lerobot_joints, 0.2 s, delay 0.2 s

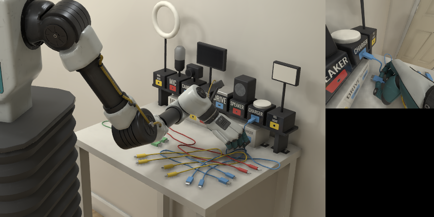R joints 11 25 70 -22 -77 130, 431 -566 20, 43 -24 -87, -50 -87 0, 4, tips 19 32 107, 18 59 109, 6 45 62, -10 43 56, -22 42 51. Torso joints 422. Base. Camera -1067 -713 809, 88 24 -41, 26 -96 1
{"j1.pos": 10.9, "j2.pos": 24.9, "j3.pos": 70.4, "j4.pos": -21.8, "j5.pos": -76.6, "j6.pos": 130.3, "grip.pos": 5, "thumb_x.pos": 19.4, "thumb_y.pos": 32.5, "thumb_z.pos": 107.0, "index_x.pos": 18.0, "index_y.pos": 58.6, "index_z.pos": 108.7, "middle_x.pos": 6.2, "middle_y.pos": 45.0, "middle_z.pos": 62.3, "ring_x.pos": -9.9, "ring_y.pos": 42.5, "ring_z.pos": 55.8, "little_x.pos": -21.9, "little_y.pos": 42.1, "little_z.pos": 50.8, "t1.pos": 422.0, "forward.pos": 0.0, "left.pos": 0.0, "turn_left.pos": 0.0}

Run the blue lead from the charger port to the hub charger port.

{"j1.pos": 14.1, "j2.pos": 24.5, "j3.pos": 65.5, "j4.pos": -22.6, "j5.pos": -74.2, "j6.pos": 130.0, "grip.pos": 0, "thumb_x.pos": 19.4, "thumb_y.pos": 46.5, "thumb_z.pos": 99.5, "index_x.pos": 21.3, "index_y.pos": 44.2, "index_z.pos": 100.2, "middle_x.pos": 6.1, "middle_y.pos": 44.3, "middle_z.pos": 63.0, "ring_x.pos": -10.4, "ring_y.pos": 42.1, "ring_z.pos": 56.4, "little_x.pos": -21.3, "little_y.pos": 41.5, "little_z.pos": 51.0, "t1.pos": 422.0, "forward.pos": 0.0, "left.pos": -0.1, "turn_left.pos": 0.0}
